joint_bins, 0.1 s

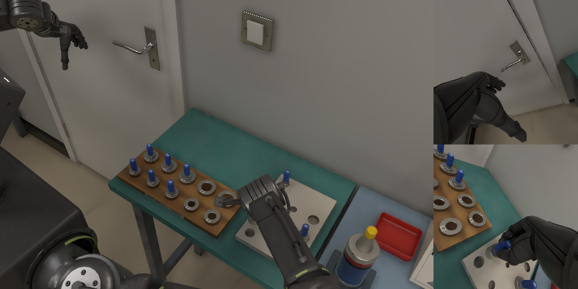R joints 108 74 -117 128 65 -48 38, 457 -234 90, -1 -1 -100, 90 43 -1, 6, tips 13 30 104, 20 51 105, 4 47 105, -8 34 49, -18 33 44. L joints 157 72 -138 121 80 -81 66, 461 350 266, -1 0 -100, -92 -40 1, 81, tips 13 10 103, 18 -89 104, 3 -90 105, -11 -90 102, -24 -88 86. Torso joints 695. Base. Camera -6 -483 846, 55 43 -72, 61 -79 0

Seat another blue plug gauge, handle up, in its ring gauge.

123 113 133 127 120 123 146 0 128 128 128 128 128 128 128 128 128 128 128 128 128 128 128 128 128 128 128 128 128 128 255 128 128 128 128 128 128 128 128 128 128 128 128 128 128 128 128 128 128 128
